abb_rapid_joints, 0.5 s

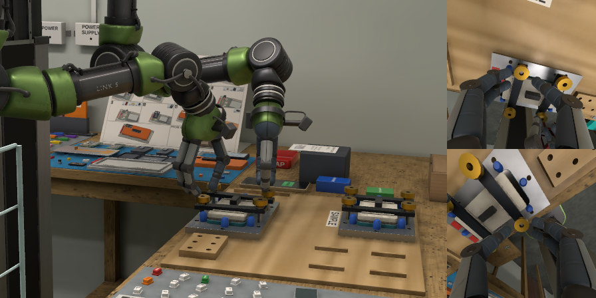R joints -45 -18 118 11 -61 164, 305 24 82, 0 0 -100, -51 -86 0, 33, tips 0 -26 146, 12 25 147, -12 24 146. L joints -8 -10 111 37 -87 111, 406 108 81, 0 0 -100, 19 -98 0, 33, tips 0 26 145, 12 -25 147, -12 -25 147. Torso joints 731. Base. Camera 669 -1224 411, -25 95 -20, 97 26 3
T_ROB_R: MoveAbsJ [-44.6,-18.4,118.3,10.5,-61.0,163.6], vmax, fine, tool0;
T_ROB_R: g_MoveTo 32.9;
T_ROB_R: Set_thumb [0.0,-25.5,145.6];
T_ROB_R: Set_index [11.5,25.0,146.7];
T_ROB_R: Set_middle [-11.5,24.0,146.4];
T_ROB_L: MoveAbsJ [-7.9,-10.1,111.3,37.5,-87.0,111.4], vmax, fine, tool0;
T_ROB_L: g_MoveTo 33.1;
T_ROB_L: Set_thumb [0.0,25.6,145.4];
T_ROB_L: Set_index [11.5,-24.5,146.5];
T_ROB_L: Set_middle [-11.5,-24.7,146.9];
Set_torso [731.1];
Set_base [0.0,0.0,0.0];

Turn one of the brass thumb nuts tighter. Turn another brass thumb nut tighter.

T_ROB_R: MoveAbsJ [-44.7,-18.4,118.3,10.4,-60.8,164.1], vmax, fine, tool0;
T_ROB_R: g_MoveTo 32.5;
T_ROB_R: Set_thumb [0.0,-25.5,145.7];
T_ROB_R: Set_index [11.5,24.7,146.6];
T_ROB_R: Set_middle [-11.5,24.0,146.3];
T_ROB_L: MoveAbsJ [-7.9,-8.4,109.6,38.4,-89.4,108.5], vmax, fine, tool0;
T_ROB_L: Set_thumb [0.0,25.2,145.6];
T_ROB_L: Set_index [11.5,-24.6,146.4];
T_ROB_L: Set_middle [-11.5,-25.6,146.8];
Set_base [-0.1,-0.1,0.0];
